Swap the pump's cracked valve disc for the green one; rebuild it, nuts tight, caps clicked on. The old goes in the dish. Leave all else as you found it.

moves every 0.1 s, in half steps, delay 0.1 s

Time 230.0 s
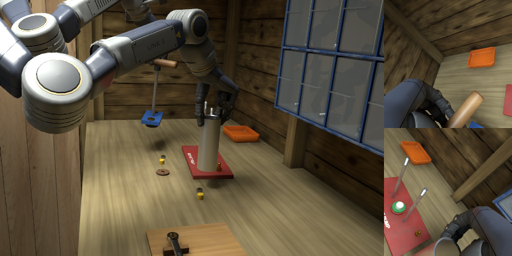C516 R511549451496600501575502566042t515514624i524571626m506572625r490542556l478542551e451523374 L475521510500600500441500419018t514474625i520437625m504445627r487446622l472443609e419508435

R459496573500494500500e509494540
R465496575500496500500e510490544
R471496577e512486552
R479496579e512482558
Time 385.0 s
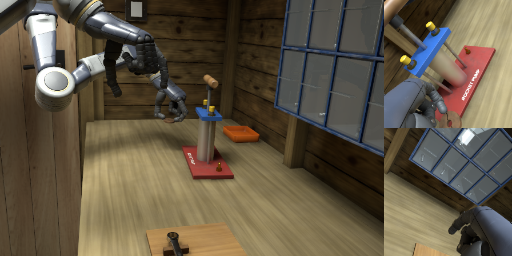C516 R477524403522598500598478504047t515504623i515589624m506544574r490540566l479539559e397528357 L487567505498600501407498538018t517477607i517432608m506455563r490458556l478459551e413540467

hold
hold
hold
hold
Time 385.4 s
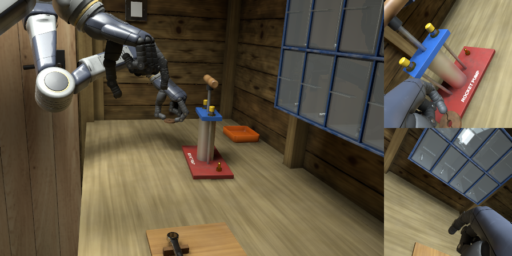C516 R477524402522598501598478504047t515504623i515589624m506544574r490540566l479539559e398528357 L487567504498600501407498537018t517477607i517432608m506455563r490458556l478459551e413540467

hold
hold
hold
L507500512
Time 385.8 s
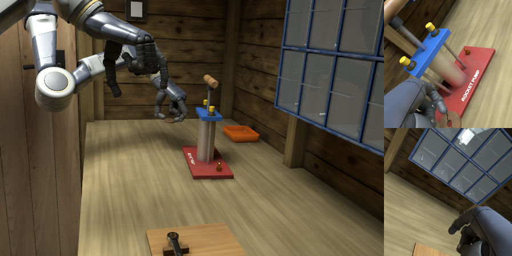C516 R477524403522598500598478504047t515504623i515589624m506544574r490540566l479539559e398528357 L487567504498600501407498537018t517477607i517432608m506455563r490458556l478459551e413540467

L517500528
L526502542
L534502552
L545504565e566478536
